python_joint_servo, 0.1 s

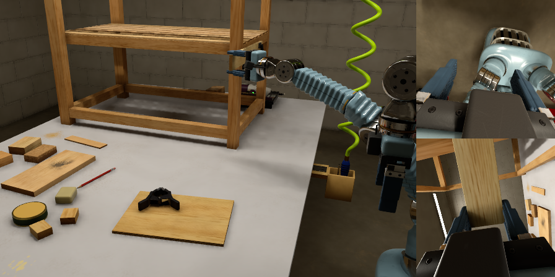R joints -49 49 -94 56 39 18 88, 746 -304 374, 92 -38 -1, -1 2 -100, 54. L joints -11 -13 13 85 -17 115 18, 280 247 251, 0 0 -100, 0 -100 0, 94. Torso joints 247. Camera 391 988 623, 30 -88 -37, -95 -32 1
right.servo_j([-0.848, 0.863, -1.642, 0.972, 0.686, 0.313, 1.529])
right.gripper.move(0.054)
left.servo_j([-0.197, -0.229, 0.230, 1.478, -0.296, 2.015, 0.306])
left.gripper.move(0.094)
torso.move(0.247)

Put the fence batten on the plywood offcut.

right.servo_j([-0.874, 0.861, -1.635, 0.987, 0.680, 0.297, 1.507])
right.gripper.move(0.044)
left.servo_j([-0.196, -0.231, 0.227, 1.480, -0.296, 2.014, 0.303])
